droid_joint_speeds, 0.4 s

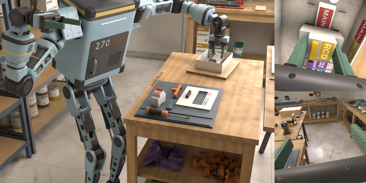R joints 34 54 52 129 -88 79 -6, 373 -435 1333, 91 40 -7, 41 -90 15, 110. L joints 79 90 -74 87 -89 77 102, 366 632 931, 1 0 -100, 97 25 1, 44. Torso joints 472. Base. Camera 1457 -1217 1678, -62 65 -43, 73 69 -1

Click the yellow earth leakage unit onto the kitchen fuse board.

[0.00, 0.01, -0.02, 0.00, -0.01, -0.01, 0.01, 0.00, 0.00, 0.00, 0.00, -0.01, -0.01, -0.01, 0.00, 0.48, 0.000, 0.000, 0.000, 0.000]
